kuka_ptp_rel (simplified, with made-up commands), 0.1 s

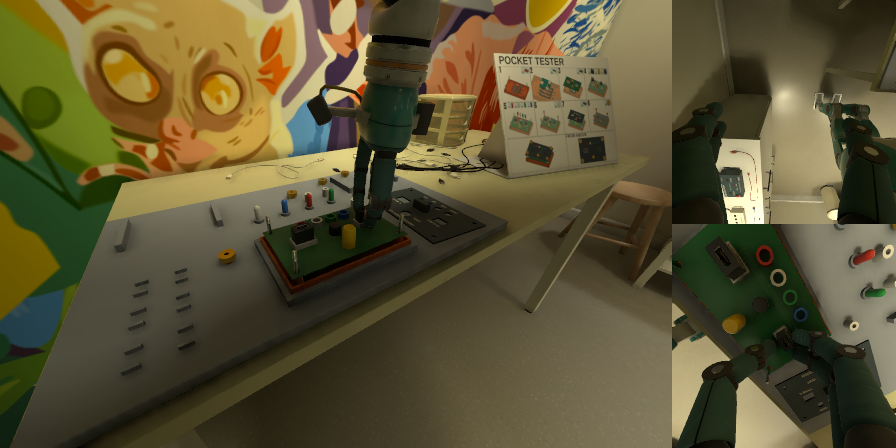R joints 95 84 -82 135 -104 70 -74, 395 -231 61, 12 2 -99, 86 -50 9, 16, tips 0 -17 146, 12 16 146, -12 16 147. L joints 67 131 -28 95 -55 104 -85, 338 506 386, 0 0 -100, 0 -100 0, 126, tips 0 75 145, 12 -74 147, -12 -74 147. Torso joints 399. Base. Head -31 31. Camera 175 -47 208, 73 -44 -51, -52 -86 0

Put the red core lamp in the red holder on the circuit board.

R: PTP_REL {A1 0.49, A2 0.30, A3 0.44, A4 0.22, A5 0.83, A6 0.50, A7 0.34}
R: GRIP(16.9)
